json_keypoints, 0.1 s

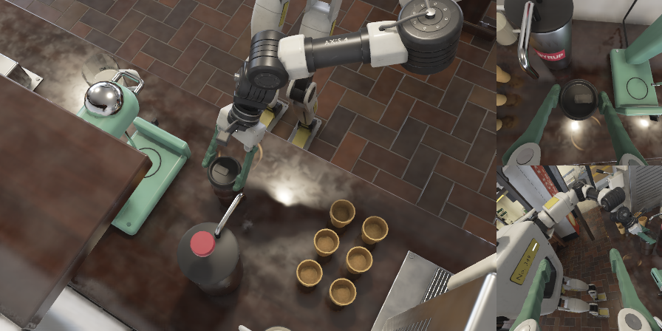R 388 -119 533, -24 87 -42, 94 10 -34, 124. L 668 192 171, 54 -8 -84, -15 -99 0, 79. Camera 971 507 1189, -31 -25 -92, -51 86 -6
{"right": {"points": [416.7, -223.6, 583.3, 320.4, -125.6, 557.2, 455.1, -111.9, 508.3]}, "left": {"points": [603.5, 201.3, 271.7, 660.5, 142.8, 170.9, 675.3, 240.5, 171.0]}}

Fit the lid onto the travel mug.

{"right": {"points": [416.7, -223.8, 583.5, 320.3, -125.7, 557.3, 455.1, -112.0, 508.5]}, "left": {"points": [603.2, 201.3, 271.5, 661.0, 150.0, 170.5, 673.7, 232.8, 170.5]}}
